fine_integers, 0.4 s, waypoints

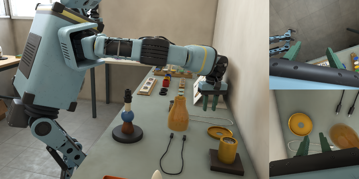R 470 -612 128, 0 1 -100, -86 51 0, 30. L 426 431 361, 1 0 -100, 100 8 1, 74. Base. Camera -335 -1153 529, 55 77 -33, 82 -58 2
47018,-61189,12835,-15430,27259,156,3014,42616,43095,36141,21301,22973,63,7424,0,0,0

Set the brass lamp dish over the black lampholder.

47135,-62339,1577,-14170,27879,79,3014,42639,43116,36118,21307,22979,53,7424,1,3,2
